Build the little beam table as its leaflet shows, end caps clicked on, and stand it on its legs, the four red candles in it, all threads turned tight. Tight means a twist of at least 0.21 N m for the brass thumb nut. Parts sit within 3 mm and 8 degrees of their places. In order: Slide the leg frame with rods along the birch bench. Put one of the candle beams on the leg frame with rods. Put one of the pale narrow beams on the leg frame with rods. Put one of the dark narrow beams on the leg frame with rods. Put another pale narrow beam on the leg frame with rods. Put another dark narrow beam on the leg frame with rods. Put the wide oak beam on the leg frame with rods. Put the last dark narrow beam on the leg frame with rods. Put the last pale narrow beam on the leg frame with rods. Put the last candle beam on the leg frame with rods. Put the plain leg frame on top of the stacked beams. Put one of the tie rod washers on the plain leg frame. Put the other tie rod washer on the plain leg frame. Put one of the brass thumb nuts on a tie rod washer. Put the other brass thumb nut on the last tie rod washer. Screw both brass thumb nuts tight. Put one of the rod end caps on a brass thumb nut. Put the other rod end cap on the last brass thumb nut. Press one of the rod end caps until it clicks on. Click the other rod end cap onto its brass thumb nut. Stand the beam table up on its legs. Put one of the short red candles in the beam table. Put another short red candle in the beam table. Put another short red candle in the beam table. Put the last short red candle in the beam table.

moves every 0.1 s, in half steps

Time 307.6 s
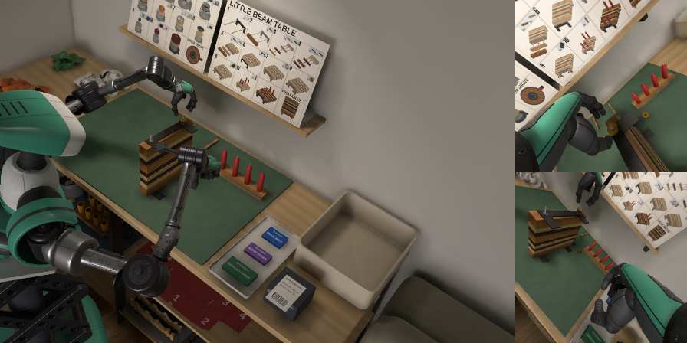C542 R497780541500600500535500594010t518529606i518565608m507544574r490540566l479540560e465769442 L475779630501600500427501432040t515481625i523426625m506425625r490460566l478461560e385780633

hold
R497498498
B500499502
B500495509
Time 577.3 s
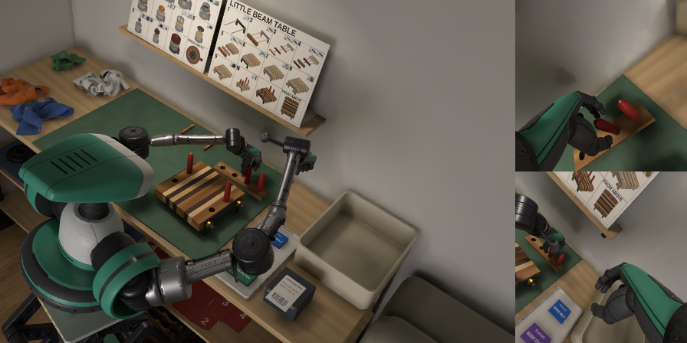C542 R569775556500600500542500591026t515526625i524568626m507567625r490540566l479539560e535753458 L540833619500600499435499424040t515480624i524425625m506426625r490460566l479461559e440785586

hold
hold
Lt500496500i500503500m500503500
Lt500494500i500505500m500505500
L500498500
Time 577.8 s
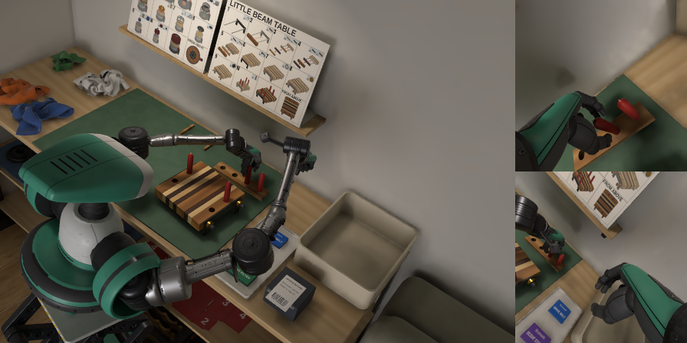C542 R569775556500600500542500591026t515526625i524568626m507567625r490540566l479539560e535753458 L540833618500600499435499424033t515476624i524429625m506429625r490460566l479461559e439786586

Lt500496500i500505500m500505500
Lt500496500i500505500m500505500
Lt500496500i500505500m500505500
Lt500496500i500505500m500505500
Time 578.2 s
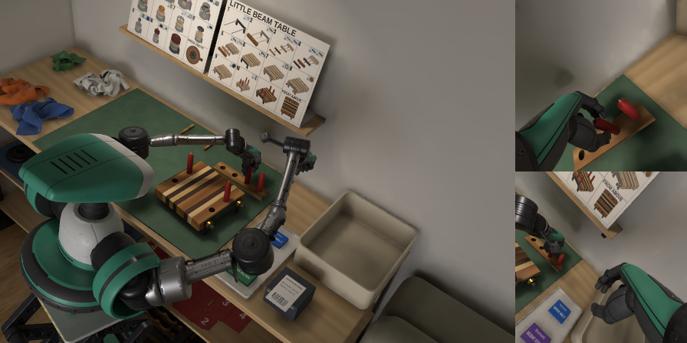C542 R569775556500600500542500591026t515526625i524568626m507567625r490540566l479539560e535753458 L540833619500600499435499424022t515472624i524434625m506435625r490460566l479461559e439786586

Lt500496500i500505500m500505500
Lt500496500i500505500m500505500
Lt500496500i500505500m500505500
Lt500501500m500505500
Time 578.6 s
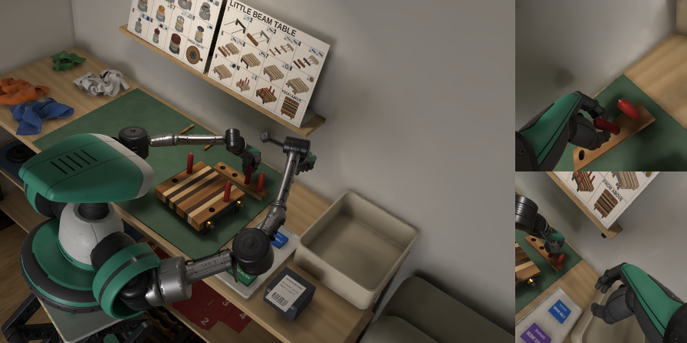C542 R569775556500600500542500591026t515526625i524568626m507567625r490540566l479539560e535753458 L540833619500600499435500424016t515470625i524439626m506440626r490460566l479461559e439786586

Lt501492498i499503499m500503499r500499499
Lt501484495i498506498m500505497r500500497l501499498
Lt502477492i498508497m499507496
L500498500t502480493m499508496r500500497l501499497
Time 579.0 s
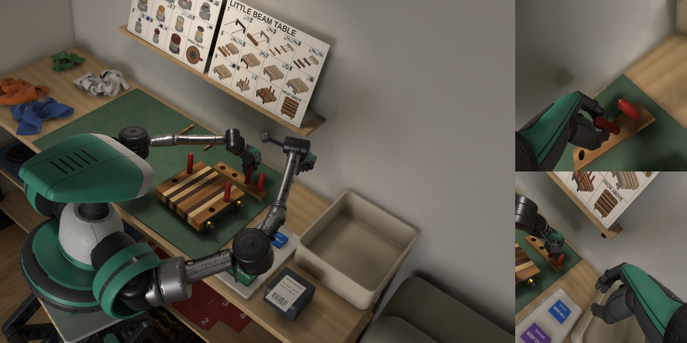C542 R569775556500600500542500591026t515526625i524568626m507567625r490540566l479539560e535753458 L540833619500600499435499424013t515467624i524439626m506440625r490460564l479460557e439786586

L500496500t502480493i498511496m499510495r500500497
L500490500m500510496r500500497l500500498
L500484500r500500497l500500498e499486502
L498476499
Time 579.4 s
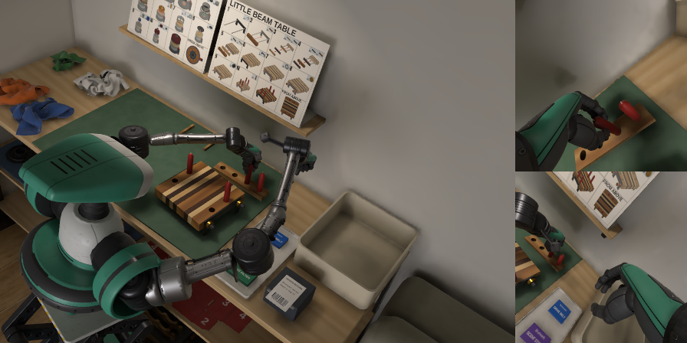C542 R569775556500600500542500591026t515526625i524568626m507567625r490540566l479539560e535753458 L540831619500600499435500424013t515468624i524440626m506441625r490460560l479460555e440785586

L498470499r500500497l500499498
L498468499
L500466500
L500468500r500499498l500499498
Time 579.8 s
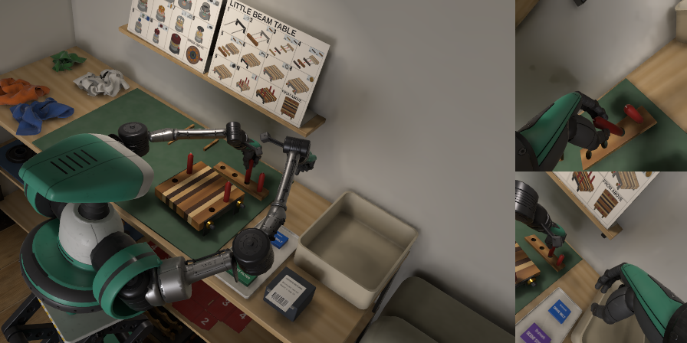C542 R569775556500600500542500591026t515526625i524568626m507567625r490540566l479539560e535753458 L540825619500600499435500424013t515468624i524440626m506441625r491460558l479459553e439782586

L501478498
hold
L498498499r499498499
hold
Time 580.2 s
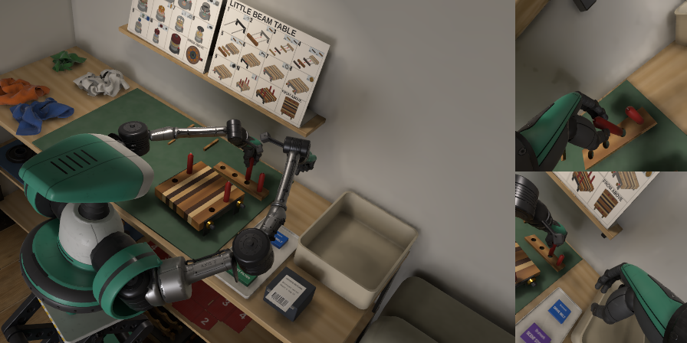C542 R569775556500600500542500591026t515526625i524568626m507567625r490540566l479539560e535753458 L540823619500600499435499424013t515468624i524440626m506441625r490458556l478458551e440781586

hold
L491490495
L479478488501502498500
L459460478501510498500
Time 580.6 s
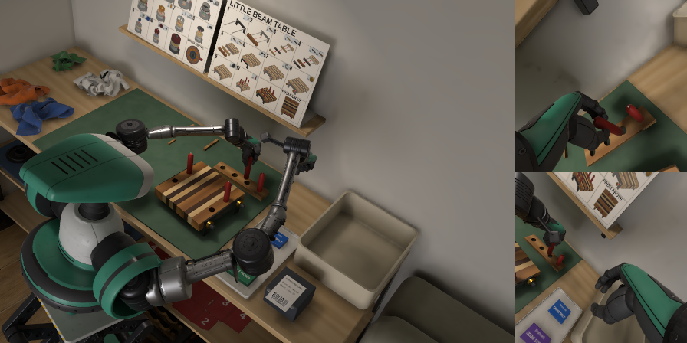C542 R569775556500600500542500591026t515526625i524568626m507567625r490540566l479539560e535753458 L538820617501600500434500425013t515468624i524440626m506441625r490458556l478458551e437780588

L437448470500522500500
L414440465500538500500e403484550
L399444463500548500500
L390456463499556502500
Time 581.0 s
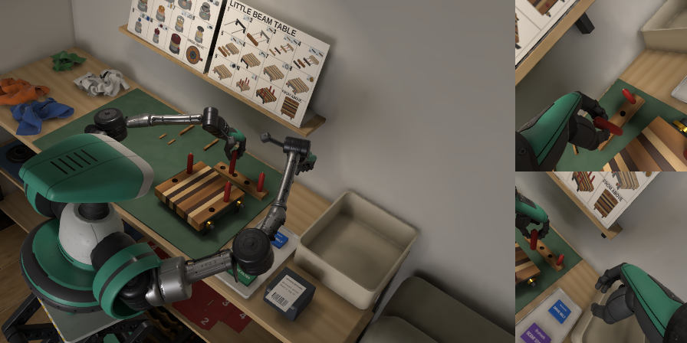C542 R569775556500600500542500591026t515526625i524568626m507567625r490540566l479539560e535753458 L521809610501600501417501444013t515468624i524440626m506441625r490458556l478458551e419778597

L386468461499556502500
L384482460499552502500
L385494455499546502500
L389504453499538502500e386500496
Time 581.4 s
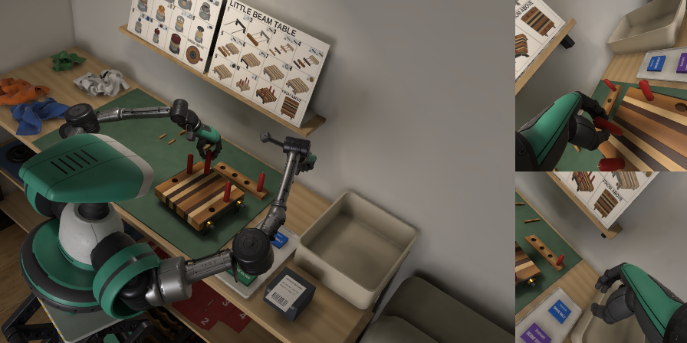C542 R569775556500600500542500591026t515526625i524568626m507567625r490540566l479539560e535753458 L498806602501600501403501475013t515468624i524440626m506441625r490458556l478458551e395780600

L396512452499528502500e393496488
L412516457499516502500
L430518461
L454514473
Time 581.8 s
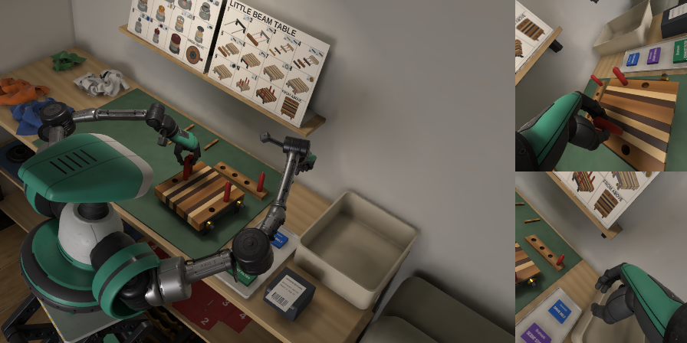C542 R569775556500600500542500591026t515526625i524568626m507567625r490540566l479539560e535753458 L482809594501600501401501484013t515468624i524440626m506441625r490458556l478458551e376779598

L471510483
L486504492
hold
hold
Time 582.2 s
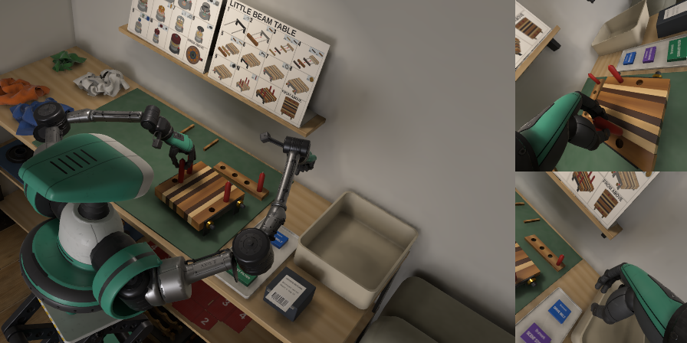C542 R569775556500600500542500591026t515526625i524568626m507567625r490540566l479539560e535753458 L479810592500600500401501484013t515468624i524440626m506441625r490458556l478458551e372779596

hold
L495500504t501481494
L489500507
L482500510498500499500
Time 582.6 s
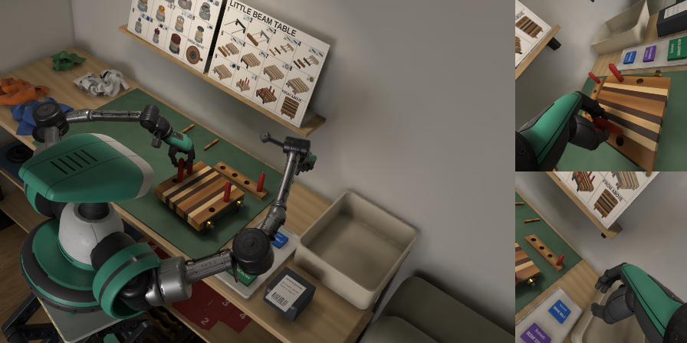C542 R569775556500600500542500591026t515526625i524568626m507567625r490540566l479539560e535753458 L478810593500600500401500484013t515468624i524440625m506441625r490458556l478458551e371779596

L478502513
L478504513
L481506512499500502500
L489506507
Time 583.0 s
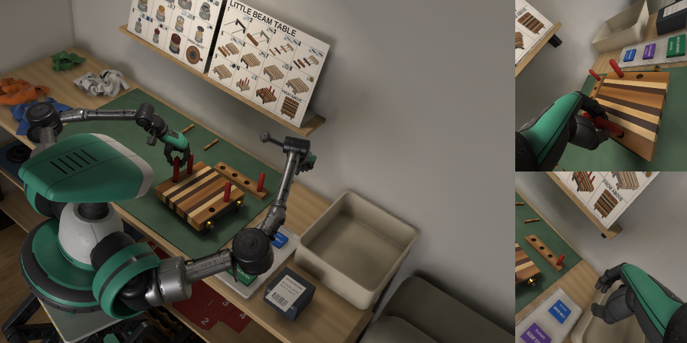C542 R569775556500600500542500591026t515526625i524568626m507567625r490540566l479539560e535753458 L474811596500600499401500484013t515468624i524440625m506441625r490458556l478458551e367778594

L492506505
L497504501
hold
L500500500
L500500500
hold
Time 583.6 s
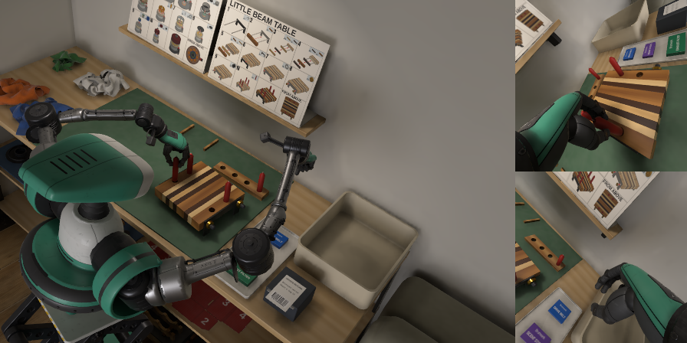C542 R569775556500600500542500591026t515526625i524568626m507567625r490540566l479539560e535753458 L473812596500600499401500484013t515468624i524440625m506441625r490458556l478458551e366778594

hold
L500500500
L500504500
L500506500
L500508500
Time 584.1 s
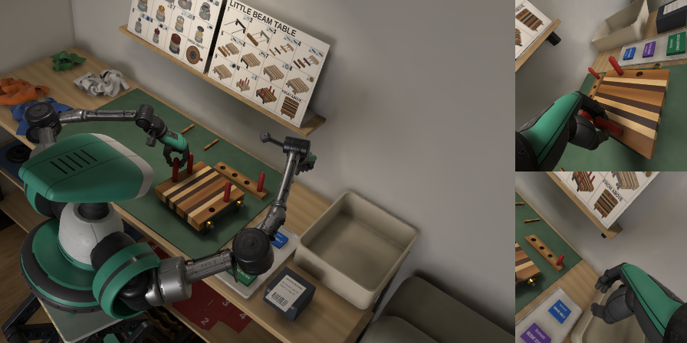C542 R569775556500600500542500591026t515526625i524568626m507567625r490540566l479539560e535753458 L473813596500600499401500484013t515468624i524440625m506441625r490458556l478458551e366779594

L500508500
L500506500
hold
L498500499
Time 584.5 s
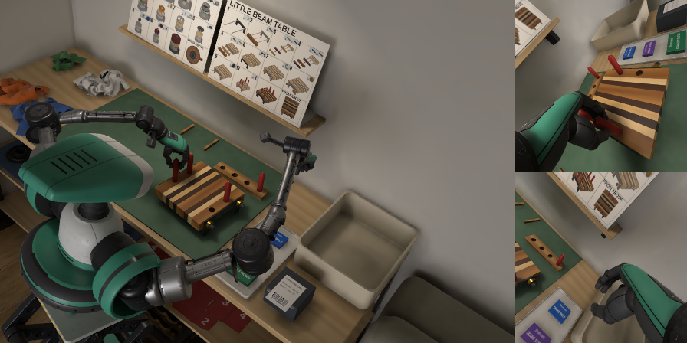C542 R569775556500600500542500591026t515526625i524568626m507567625r490540566l479539560e535753458 L474814596500600499401500484013t515468624i524440625m506441625r490458556l478458551e366779594

hold
hold
L501502498
L500504500
L500508500
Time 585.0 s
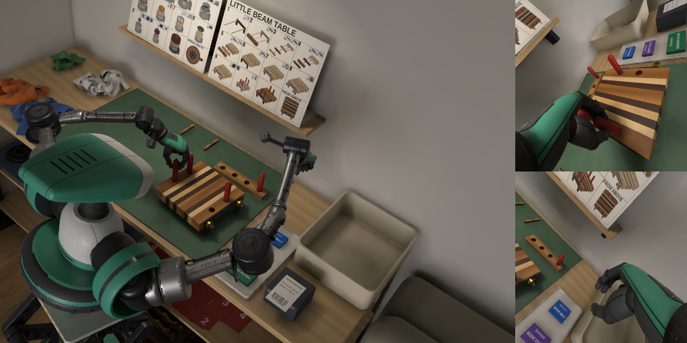C542 R569775556500600500542500591026t515526625i524568626m507567625r490540566l479539560e535753458 L473815596500600499401500484013t515468624i524440625m506441625r490458556l478458551e366779594

L500512500
L500516500
L500516500
L500510500
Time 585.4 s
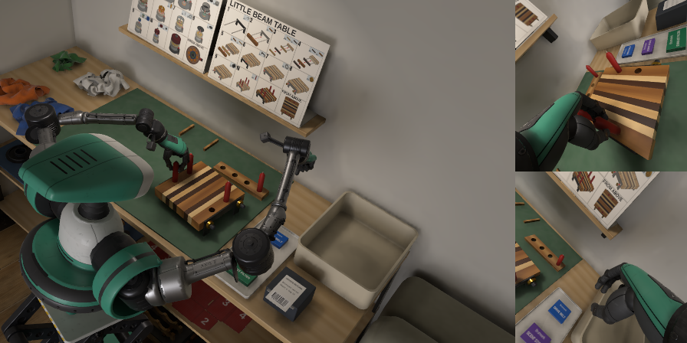C542 R569775556500600500542500591026t515526625i524568626m507567625r490540566l479539560e535753458 L473818596500600499401500484013t515468624i524440625m506441625r490458556l478458551e365779594

L500506500
hold
hold
hold
Lt501490497i499505498m500505497
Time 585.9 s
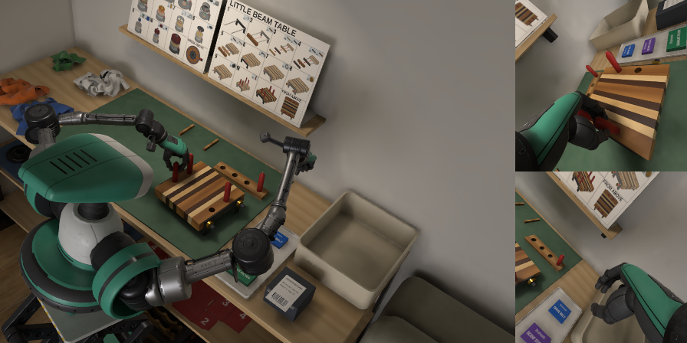C542 R569775556500600500542500591026t515526625i524568626m507567625r490540566l479539560e535753458 L474818596500600499401500484013t515468624i524440625m506441625r490458556l478458551e365779594

Lt501500500i500500501m500501500
Lt500501500i500499500m500499500
Lt500501500i500498500m500498500
Lt500501500i500498499m500497500
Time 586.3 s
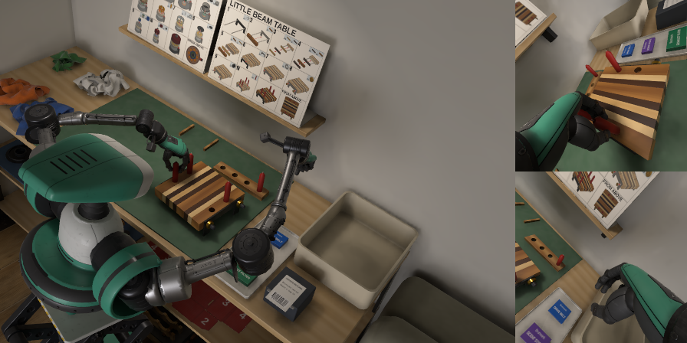C542 R569775556500600500542500591026t515526625i524568626m507567625r490540566l479539560e535753458 L474819596500600499401500484017t515470624i524438626m506439625r490458556l478458551e365780594

Lt500502500i500497500m500497500
L498500499t500506500i500494500m500492500r500500503l500501501
Lt500505500m500494500r500501504l501503503
Lt500503500r500503504l501502505
